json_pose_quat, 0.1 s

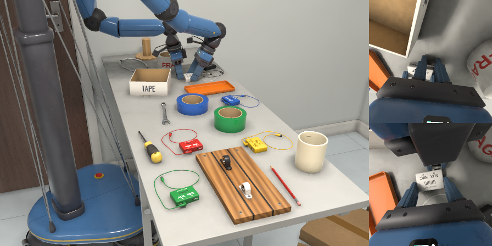R 509 -84 20, -46 20 -87, 40 92 0, 64. L 468 -42 16, 16 -7 -98, 40 92 0, 22. Base. Camera -376 -1390 625, 48 74 -48, 84 -55 -1
{"right": {"position": [0.509, -0.084, 0.020], "rotation": [0.253, -0.195, -0.946, -0.052], "gripper": 0.064}, "left": {"position": [0.468, -0.042, 0.016], "rotation": [0.088, 0.204, 0.975, -0.017], "gripper": 0.022}, "base": [0.000, 0.000, 0.000]}

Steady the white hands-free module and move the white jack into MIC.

{"right": {"position": [0.512, -0.085, 0.020], "rotation": [0.252, -0.195, -0.946, -0.051], "gripper": 0.055}, "left": {"position": [0.469, -0.043, 0.015], "rotation": [0.087, 0.203, 0.975, -0.017], "gripper": 0.000}}
